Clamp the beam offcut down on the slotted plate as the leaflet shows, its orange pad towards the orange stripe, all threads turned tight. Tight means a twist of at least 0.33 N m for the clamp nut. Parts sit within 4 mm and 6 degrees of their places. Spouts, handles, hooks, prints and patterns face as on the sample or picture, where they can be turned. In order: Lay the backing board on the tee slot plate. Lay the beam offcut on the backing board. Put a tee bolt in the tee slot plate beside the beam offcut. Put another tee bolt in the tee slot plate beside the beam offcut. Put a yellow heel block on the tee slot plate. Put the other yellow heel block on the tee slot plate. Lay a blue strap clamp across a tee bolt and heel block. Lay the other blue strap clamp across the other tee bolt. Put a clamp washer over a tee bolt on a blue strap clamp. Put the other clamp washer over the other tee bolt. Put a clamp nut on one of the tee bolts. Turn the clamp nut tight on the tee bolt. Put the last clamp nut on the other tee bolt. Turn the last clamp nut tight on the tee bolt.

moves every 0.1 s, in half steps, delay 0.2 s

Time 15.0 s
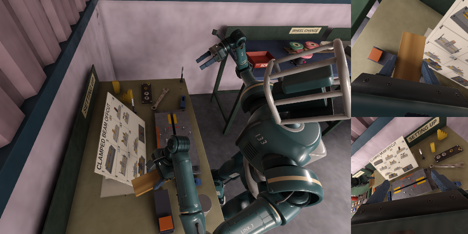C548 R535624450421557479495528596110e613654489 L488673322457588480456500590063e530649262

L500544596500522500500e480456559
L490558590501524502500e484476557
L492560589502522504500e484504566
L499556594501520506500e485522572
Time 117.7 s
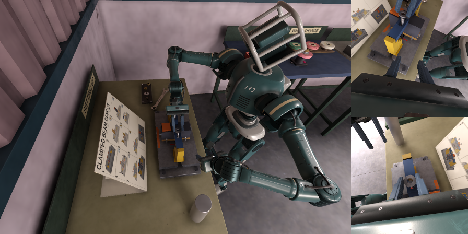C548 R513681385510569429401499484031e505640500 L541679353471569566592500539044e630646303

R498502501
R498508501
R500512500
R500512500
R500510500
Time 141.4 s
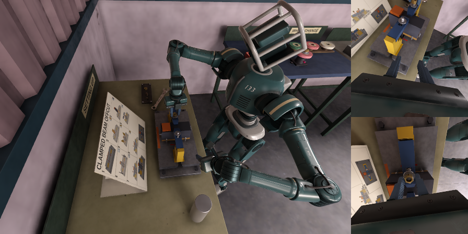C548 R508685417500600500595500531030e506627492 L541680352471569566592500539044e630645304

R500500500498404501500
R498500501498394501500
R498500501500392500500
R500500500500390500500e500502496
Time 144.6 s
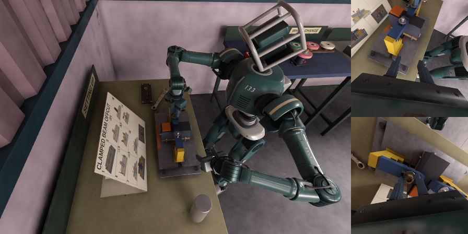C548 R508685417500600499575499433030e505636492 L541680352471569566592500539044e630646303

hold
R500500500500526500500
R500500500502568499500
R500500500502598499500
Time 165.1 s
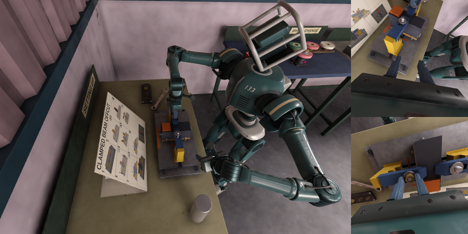C548 R508686417500600500528499404030e505635492 L541680352471569566592500539044e630646303

R500500500498476501500
R500500500500496500500
hold
R500500500500500500471
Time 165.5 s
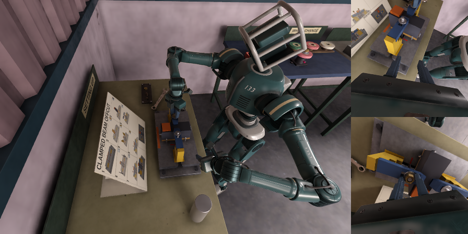C548 R508686417500600499570499429030e505637492 L541680352471569566592500539044e630646303

hold
hold
hold
R500500500500508500500
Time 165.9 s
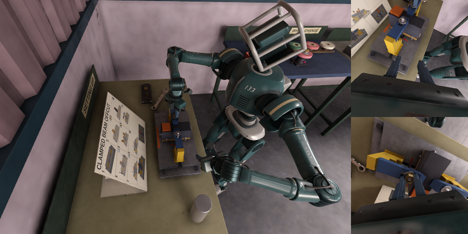C548 R508686417500600499570499429021e505637492 L541680352471569566592500539044e630646303

R500500500502546499500
R500500500502586499500
R500500500502604499500
R500500500500608500500e501490502
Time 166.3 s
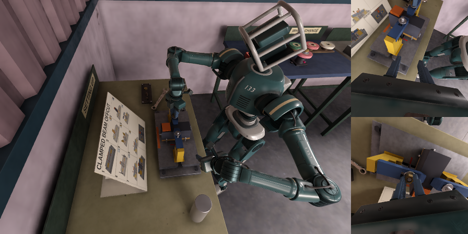C548 R508686417500600499566499425020e505636492 L541680352471569566592500539044e630646303

R500500500500610500500
R500500500502608499500
R500500500502608499500
R500500500500610500500
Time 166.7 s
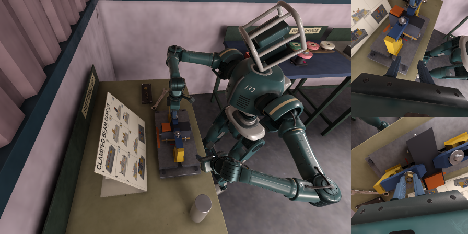C548 R508687417500600499485499401020e505635492 L541680352471569566592500539044e630646303

R503500501500610500500
R500500500500608500500
R500500500502608499500e501488497
R500500500502610499500
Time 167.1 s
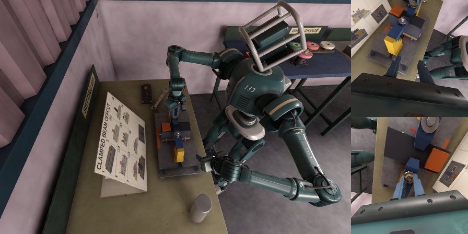C548 R508687417500600500418499442020e505635492 L541680352471569566592500539044e630646303

R502500499500608500500
R502500499500608500500
R500500500500608500500
R500500500500610500500
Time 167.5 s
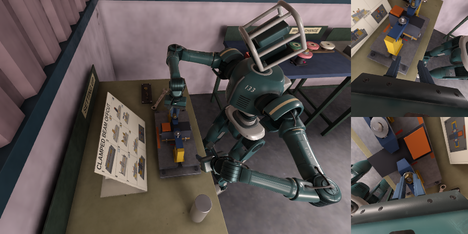C548 R508687417499600500402499519020e505633492 L541680352471569566592500539044e630646303

R500500500500610500500
R502500499500610500500
R502500499502608499500
R500500500502608499500e502486499
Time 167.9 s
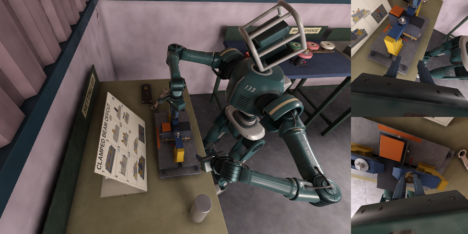C548 R508687417499600500446500584020e505632492 L541680352471569566592500539044e630646303

R500500500499608498500
R500500500499610498500
R502500499500610500500
R502500499502608499500
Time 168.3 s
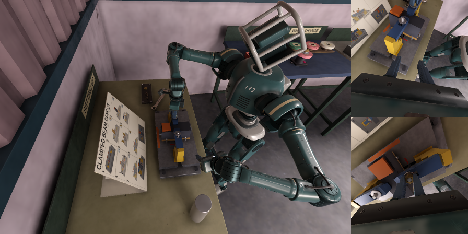C548 R508687417500600500513500599020e505630492 L541680352471569566592500539044e630646303

R502500499502608499500
R500500500499602498500
R500498500499564498500
R502498499499524498500
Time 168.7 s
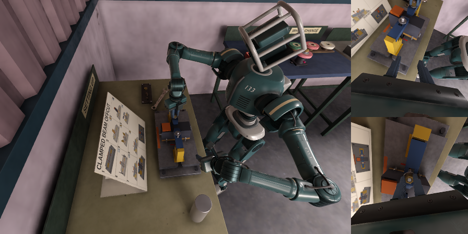C548 R508687417500600500586500551020e505629492 L541680352471569566592500539044e630646303

hold
hold
hold
R501500502
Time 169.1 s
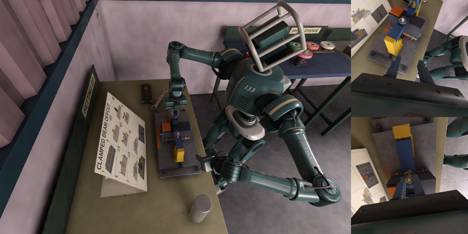C548 R508687416500600500597500524020e505629492 L541680352471569566592500539044e630646303

R501500502500500500510
hold
hold
hold
R500500500502476499500
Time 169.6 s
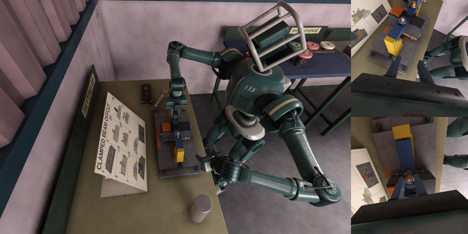C548 R508687417499600499597501524030e505629492 L541679352471569566592500539044e630646303

R500500500500434500500
R500500500500402500500
R500500500500392500500
R499500498500392500500e499502498
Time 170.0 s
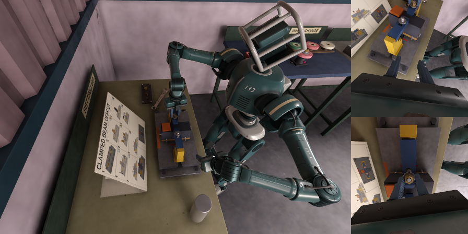C548 R508687417500600500589500545030e505629492 L541680352471569566592500539044e630646303

R499500498500392500500
R500500500498390501500
R500502500497390499500
R498500501500392500500
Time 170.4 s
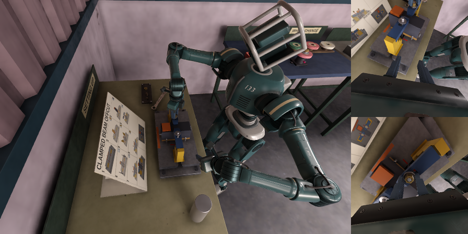C548 R508687416500600500530500595030e505630491 L541679352471569566592500539044e630645303

R498500501500392500500
R500500500500392500500e500500500
R500500500498392501500
R500498500498390501500
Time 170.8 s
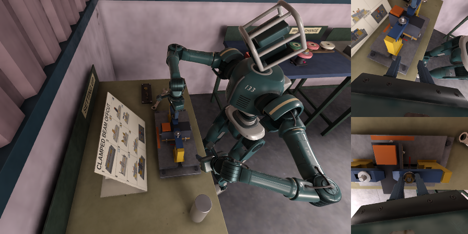C548 R508687417500600500461500592030e505633492 L541680353471569566592500539044e630645303

R500500500500390500500
R500500500500392500500
R500500500500392500500
R500500500500392500500
